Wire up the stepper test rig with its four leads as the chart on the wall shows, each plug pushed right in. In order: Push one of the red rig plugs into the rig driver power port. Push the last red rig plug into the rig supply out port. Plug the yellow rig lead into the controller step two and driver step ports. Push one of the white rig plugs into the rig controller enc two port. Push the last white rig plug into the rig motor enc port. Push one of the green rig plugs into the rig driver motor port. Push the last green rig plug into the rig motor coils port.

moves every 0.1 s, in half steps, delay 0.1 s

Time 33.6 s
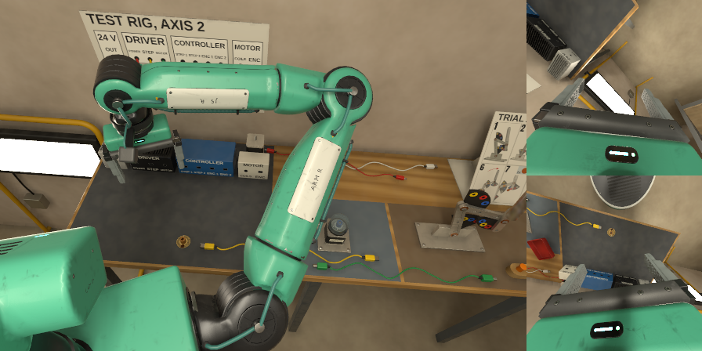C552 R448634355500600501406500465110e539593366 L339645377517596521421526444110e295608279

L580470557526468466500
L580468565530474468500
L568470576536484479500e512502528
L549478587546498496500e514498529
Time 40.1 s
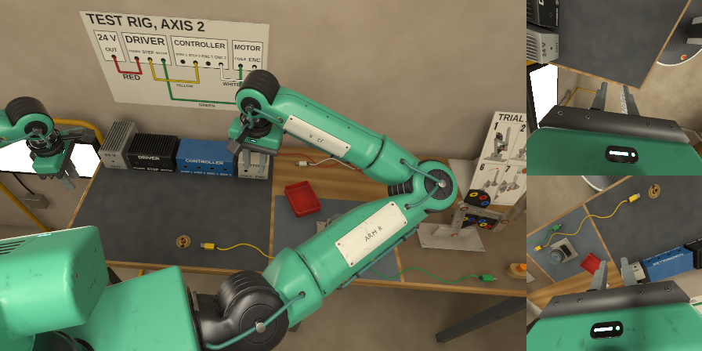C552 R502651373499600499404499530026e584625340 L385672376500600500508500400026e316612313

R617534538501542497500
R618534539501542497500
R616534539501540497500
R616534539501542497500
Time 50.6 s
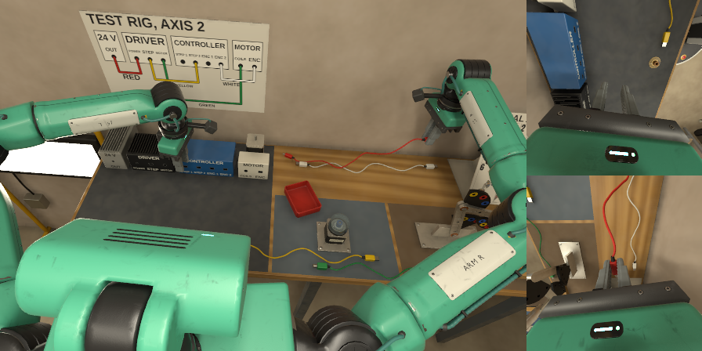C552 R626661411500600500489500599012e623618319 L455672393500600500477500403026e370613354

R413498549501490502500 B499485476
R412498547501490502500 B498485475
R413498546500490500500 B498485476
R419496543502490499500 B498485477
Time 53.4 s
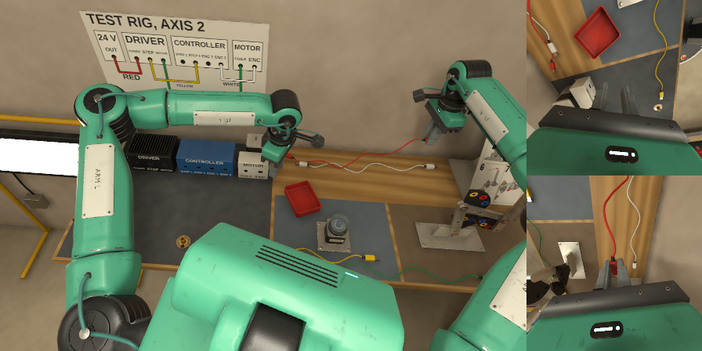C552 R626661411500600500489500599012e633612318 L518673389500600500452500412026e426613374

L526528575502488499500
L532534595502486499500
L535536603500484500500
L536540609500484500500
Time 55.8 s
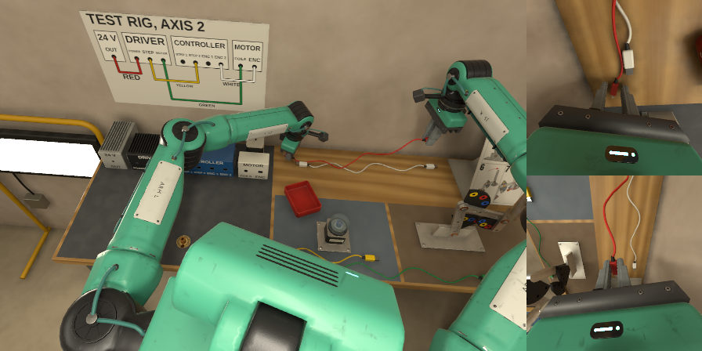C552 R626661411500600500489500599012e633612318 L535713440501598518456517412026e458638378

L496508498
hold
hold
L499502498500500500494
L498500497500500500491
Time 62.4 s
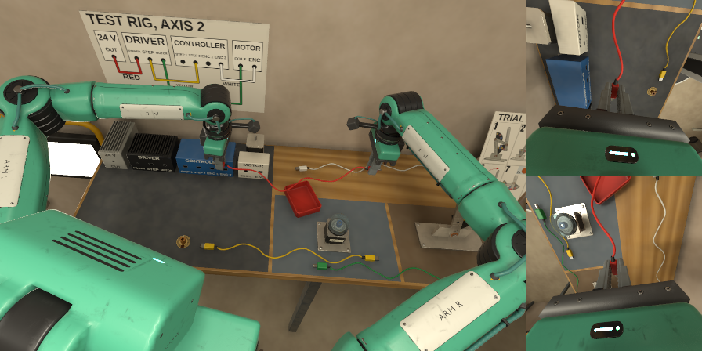C552 R583670390500600500504500600012e605614299 L479675395500600500484501401012e387613378

B488567499
B489564499
B491559499
B492552500
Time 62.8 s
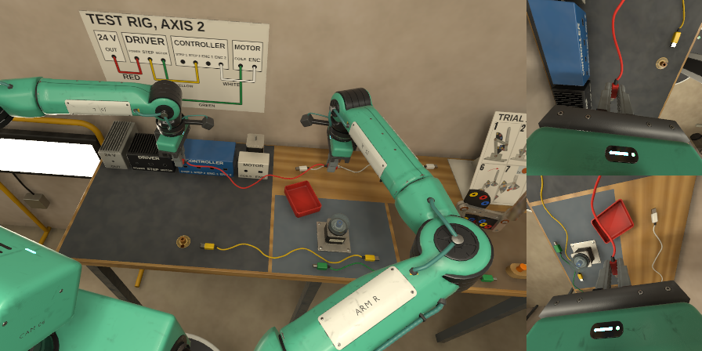C552 R551670391500600500505500600012e577614301 L447675397500600501483501401012e358613381

B492545500
B493537499
B495527499
B497517500
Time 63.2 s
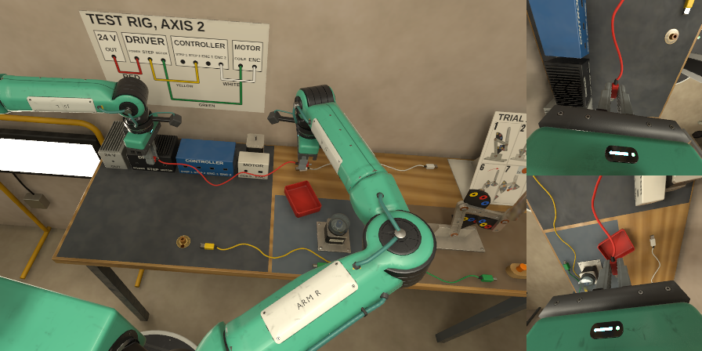C552 R534670393500600500505500600012e557614302 L431675399501600500483500401012e339613382

hold
hold
hold
hold
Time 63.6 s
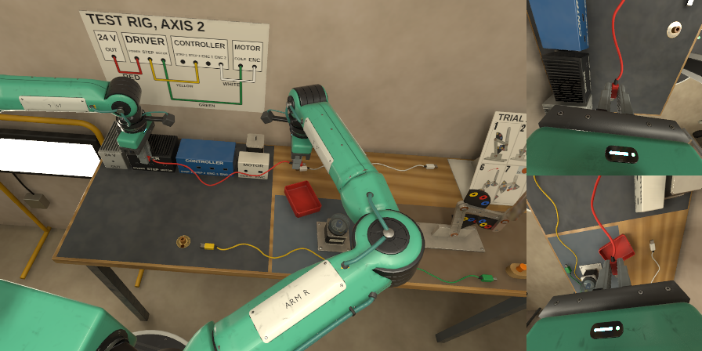C552 R530670393500600500505500600012e553614303 L427675399500600500483500401012e334613383

hold
hold
hold
hold
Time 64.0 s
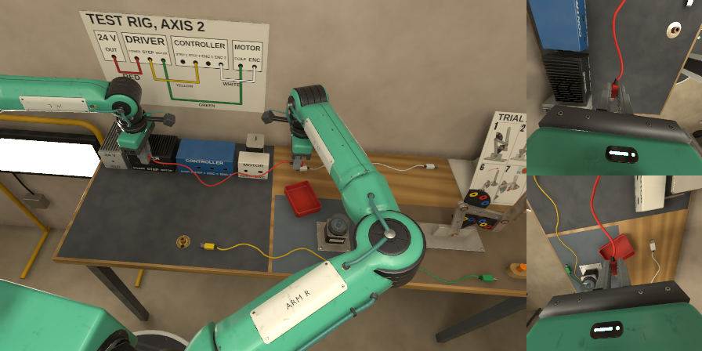C552 R530670393500600500505500600012e553614303 L427675399500600501483501401012e335613383

hold
R482498497500496500500 L485498497500504500500
R460500496500492500500 L466500497500508500500
R426504497502484499500 L435500496500514500500
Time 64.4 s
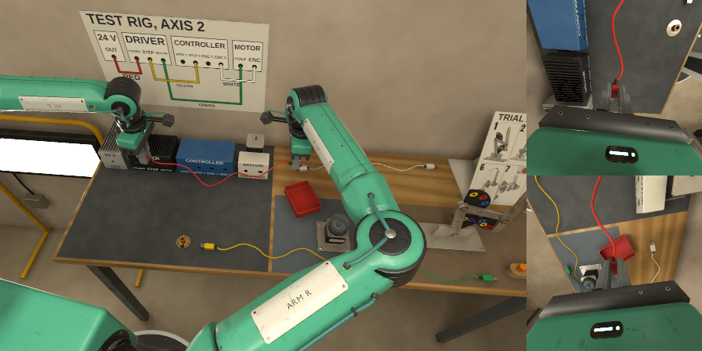C552 R529670393500600500503500600012e553614303 L425675399500600501481501402012e334613383

R397506495500476500500 L409502495498522501500
R376508494500472500500e471492542 L390502495497526499500
R366510493500470500500e464488549 L382504493497528499500
R366510493500468500500e460492554 L382504493500530500500
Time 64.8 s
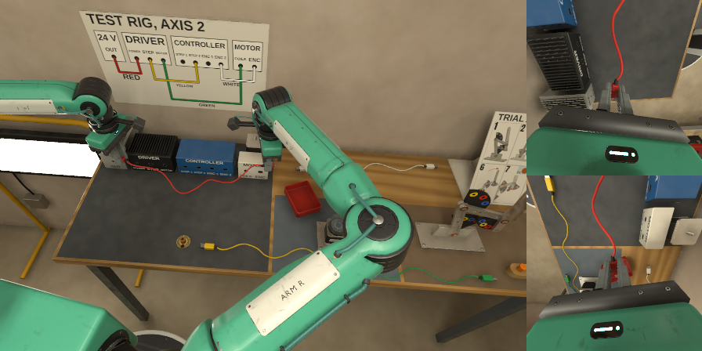C552 R507672392500600500485500599012e549613308 L406676398501600500466500406012e317615380

R368510492501468502500e455496557 L384504492501530502500
R366510493501468502500e448496561 L383504494498530501500
R367510495501468502500e441498565 L389504493498530501500
R367516495498464501500e434504569 L400506496498534501500
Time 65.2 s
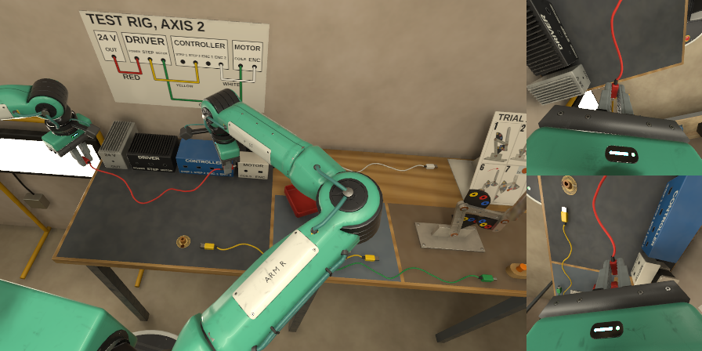C552 R482675391500600500465500594012e540611319 L384677398501600500448500415012e294619370

R370520495498460501500e428506568 L416512496500538500500
R373524501501454502500e425510565 L438520497500544500500
R371530502501446502500 L459526497501550502500
R375534504501440502500 L483532498499556503500
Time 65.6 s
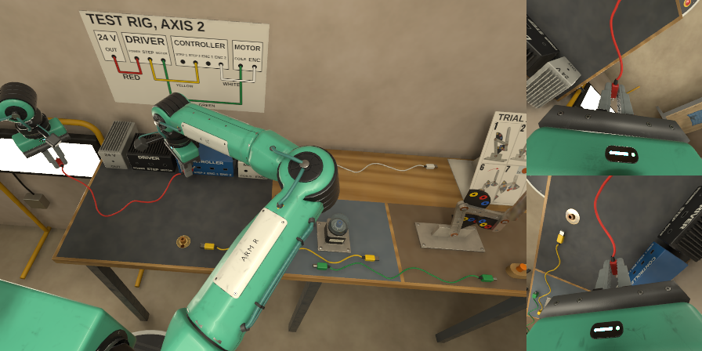C552 R451680391501600500436501576012e525611333 L364680397501600500423501436012e280624360

R380540505501436502500 L503536501498560501500
R389544512501438502500 L513540502500560500500e510514513
R394550516501440502500 L512542500502558499500e508508509
R405556521501448502500 L500542500500550500500
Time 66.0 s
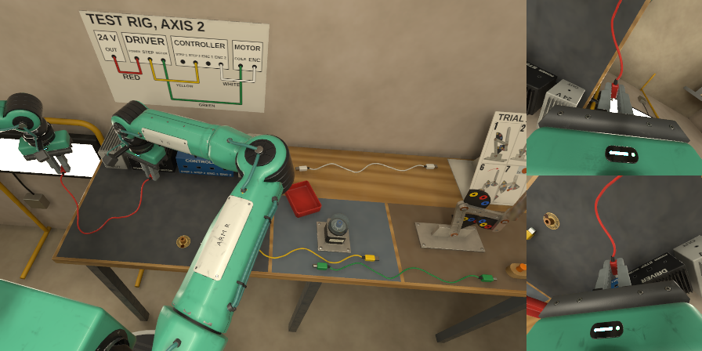C552 R425689394500600499408500540012e507618346 L364689398500600500403500474012e279628360

R423560527501458502500 L488540500500538500500
R441558534501470502500 L483536503500528500500
R456554540503478501500 L481532507500522500500
R476538538503486501500 L487522517500512500500
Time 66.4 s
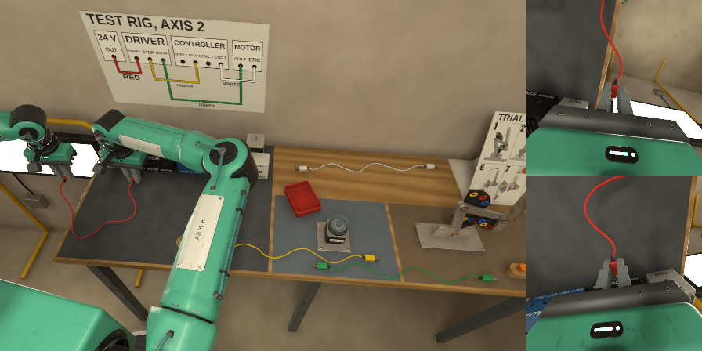C552 R409702401500600499401500512012e489629354 L362698399500600500400500501012e278631360

R491522536 L494514525500506500500
R500510532500498500500 L500506528
R503506528 L504502526
R503500517 L502500515
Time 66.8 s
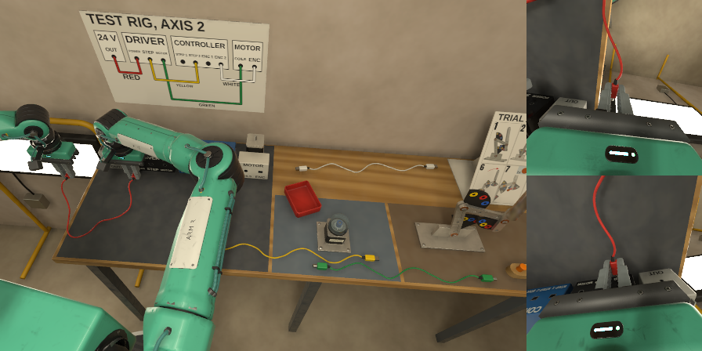C552 R407707409500600499400500506012e482634356 L360701405500600499400500506012e279633360

R502498503
hold
hold
hold
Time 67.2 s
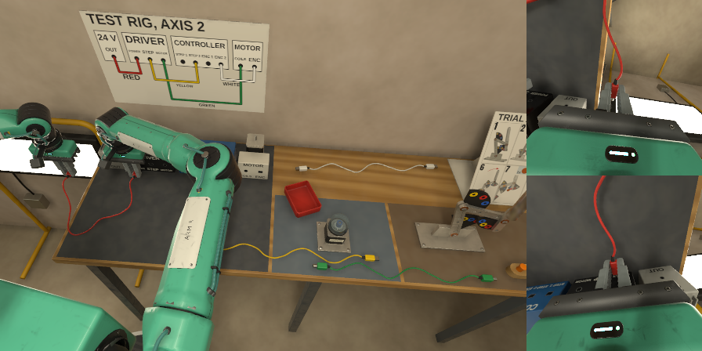C552 R407707410500600500400500506012e480635356 L360701406500600500400500505012e279633361

R502498499
L503498498
hold
hold
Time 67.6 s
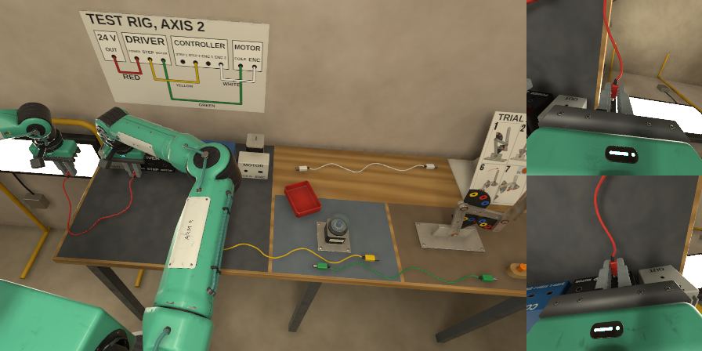C552 R407707410500600499400500507012e480635356 L360701406500600500400500505012e280633361

hold
R499498498
R497496502
R493496504503500501500
R491496505
R494496506
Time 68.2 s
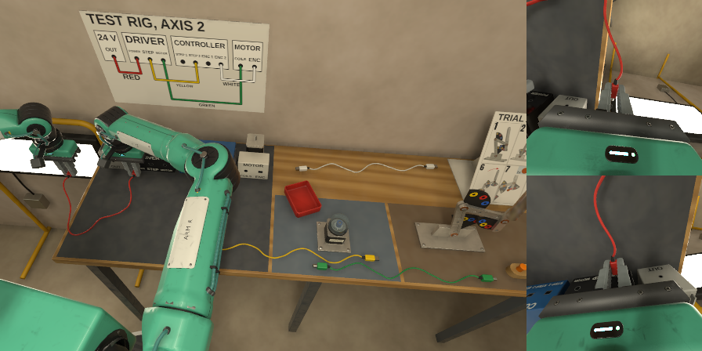C552 R406707411500600500400500507012e479635356 L360701406500600500400500505012e280633361

R498498508
R501498509
R502498508
R502498508503498501500
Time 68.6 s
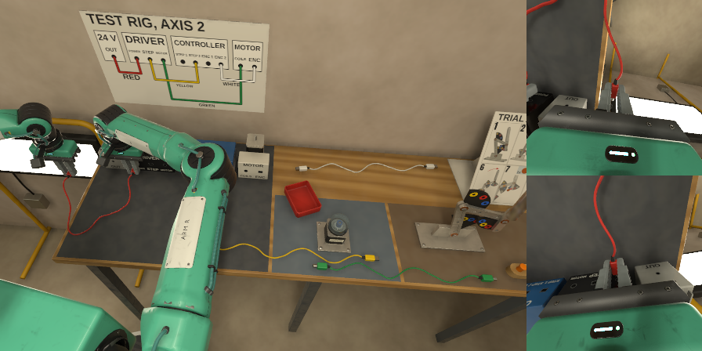C552 R405707413500600501400500507012e477635356 L360701406500600500400500505012e280633361

R503498510
R503498510502500499500
R503498512
R504498514 L502498499
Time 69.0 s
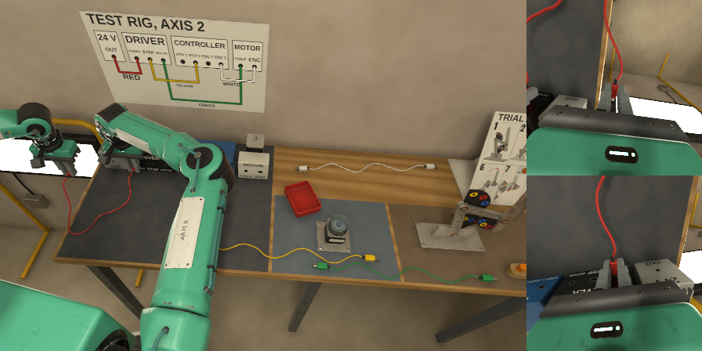C552 R405707415500600501400500506012e476636356 L360701406500600500400500505012e280633361

R503498517504500500500 L502498499500502500500
R504500519
R504498519
hold
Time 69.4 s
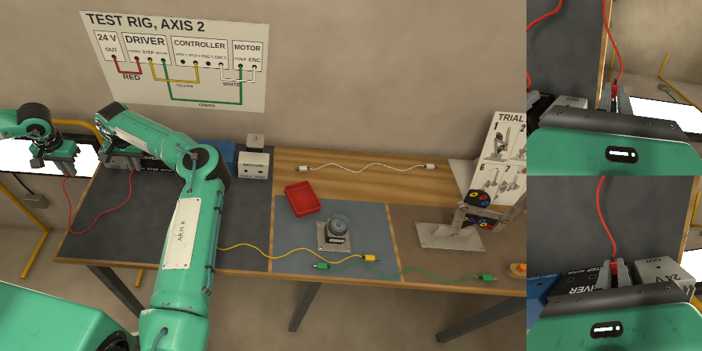C552 R405707417501600501400501506012e474636356 L361701406500600500400500506012e280633361

hold
hold
R501498506501500502500
R502498499499500503514
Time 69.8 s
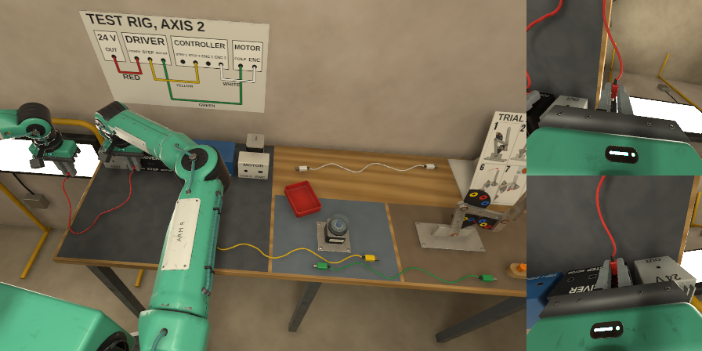C552 R405707417501600501400501506012e474637356 L361701406500600500400500506012e280633361

R501498497
hold
hold
R501494495
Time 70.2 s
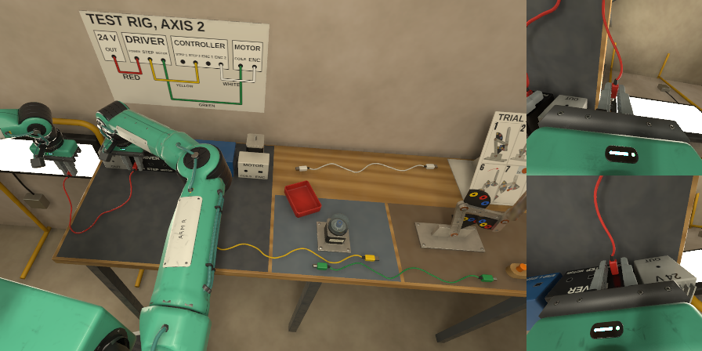C552 R405707417500600500400500506026e475637357 L360702406500600499400500506012e280633362

R501484495e496490500
R502470492e502482499 L504498500
R509450481500502500500e516466495 L517500497
R522434466500504500500e535460493 L535504496
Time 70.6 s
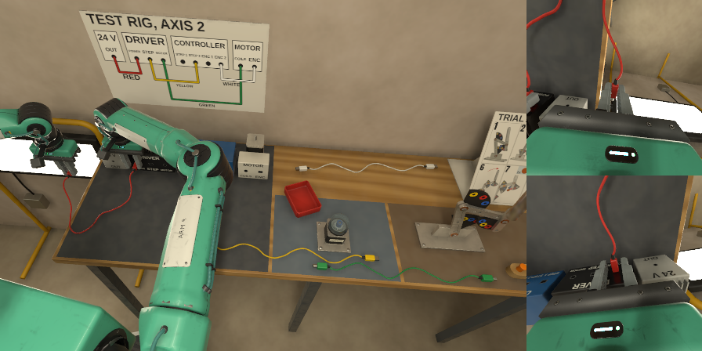C552 R405704416500600501400500506026e476634356 L361701406500600500400500506012e280633362

R551438452500510500500e568456486 L561508497
R577452441500514500500 L585510499
R596470434500516500500 L593514501
R602482433498518501500 L585514506502500499500
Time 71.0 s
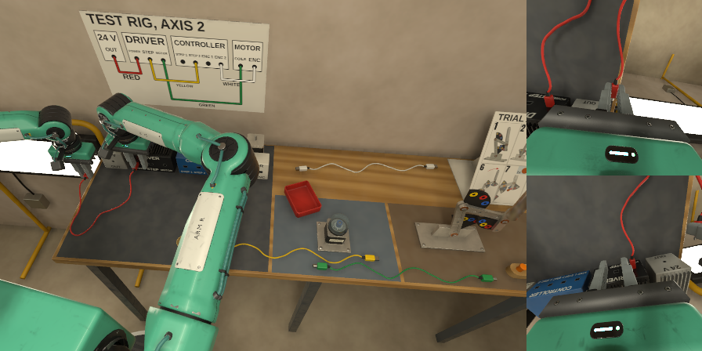C552 R414692407500600501401500512026e490624353 L372703406500600499400500506012e289633369

R597490436497518499500 L559512514e557502534
R583492444497514499500 L535508524
R559494458499510498500 L514504529
R538498473500506500500 L506502526
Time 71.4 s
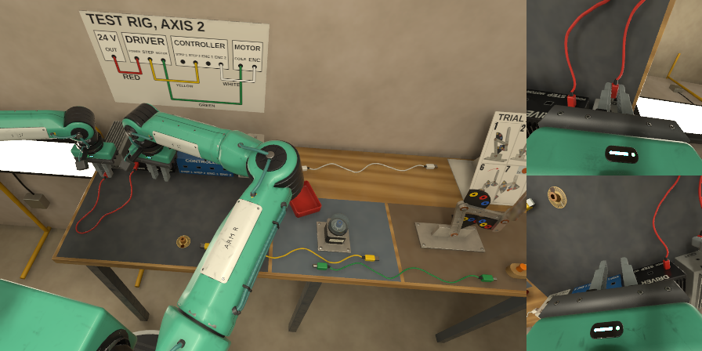C552 R435689393500600501403500524026e511620345 L386706410500600500400500506012e300633376

R518500487498504501500 L500500516
L500500504
R501498497
hold
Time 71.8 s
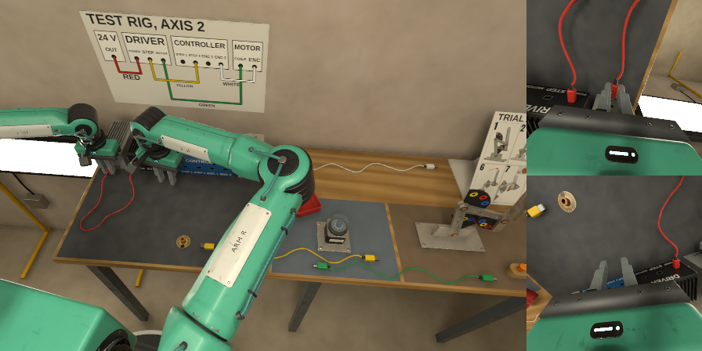C552 R439689391499600501404499527026e517620342 L386707413501600500400501506012e302634377

hold
hold
hold
R503500498
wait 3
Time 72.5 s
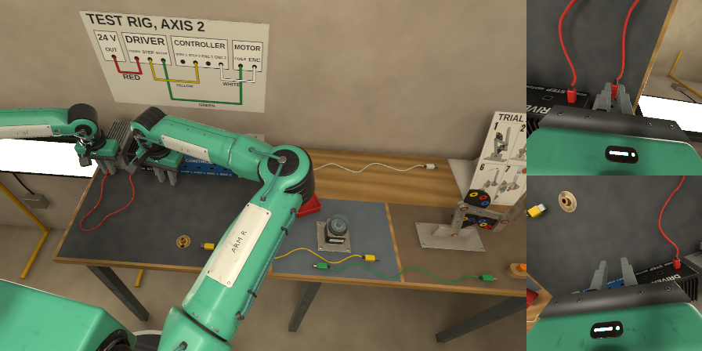C552 R439689391500600500404499527026e517620342 L386707413501600500400501506012e302634377

L500498500
L499498505501500502500
L496498509
L499498510
L501498509
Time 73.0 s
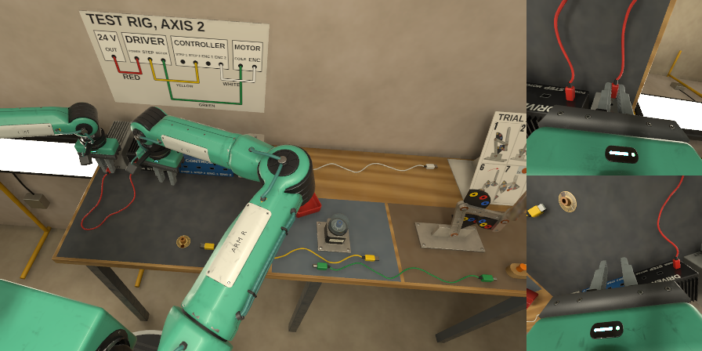C552 R439689391500600500404499527026e517620342 L386707415500600500400500506012e302634377

L501498509
L501498509
L502498511503500501500
L502498511
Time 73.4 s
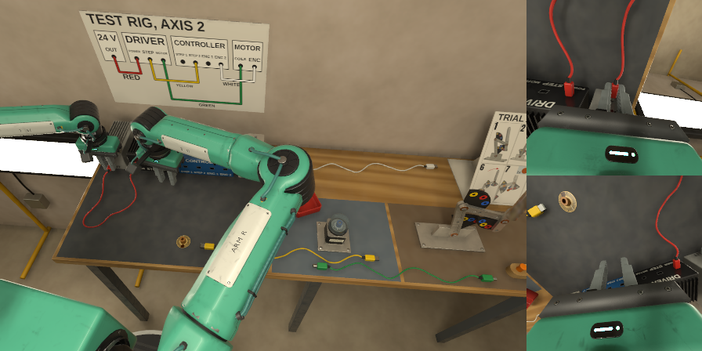C552 R439689391500600500404499527026e517620342 L386707417500600500400500507012e303634377

L502498511
L501498513
L501498518504500500500
L502498520
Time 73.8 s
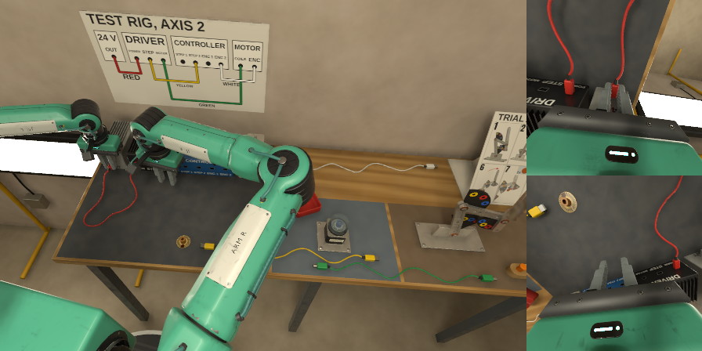C552 R439689391500600500404499527026e517620342 L386707418499600500400499507012e304635378

L501498521
L501498518
hold
hold
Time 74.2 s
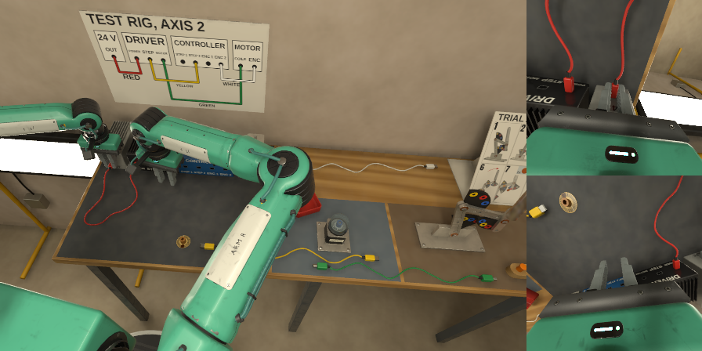C552 R439689390500600501404499527026e517620342 L386707419499600500400499507012e305635378

R503490501 L500498507503498498500
R512478497499502498500 L500498500502498499514
R541474487499510498500 L499498498500500500500
R573476474500520500500e556484460 L500494493
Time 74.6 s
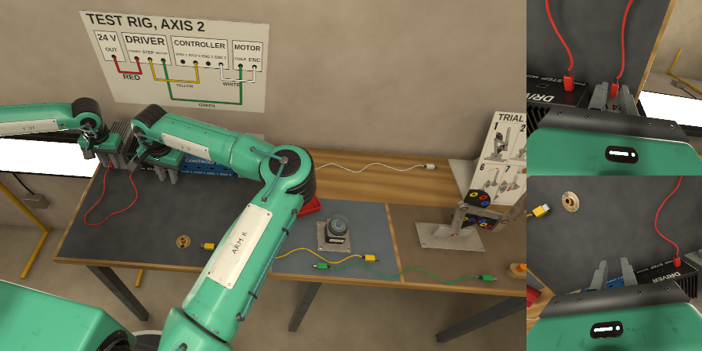C552 R441687391500600500404500528026e517619341 L386707420500600500400500506026e305635378

R602484461502528499500e580484439 L503480489
R618490456502534499500e587492428 L504464486
R625496457500534500500e588502421 L512448477500494500500
R628498457497534499500 L525434464500484500500
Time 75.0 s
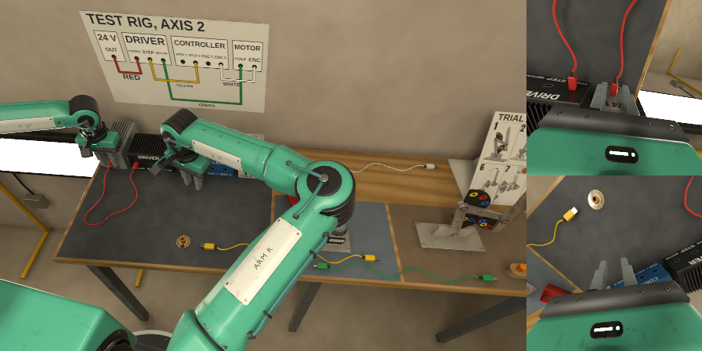C552 R463684383500600501412500548026e533616329 L386703418500600500400500506026e304633378

R625498457497536499500 L554442445500470500500e528466509
R625500457500536500500 L578462431501456502500
R626500458500534500500 L594482424501446502500
R626498458499534498500e555514408 L601492422500442500500
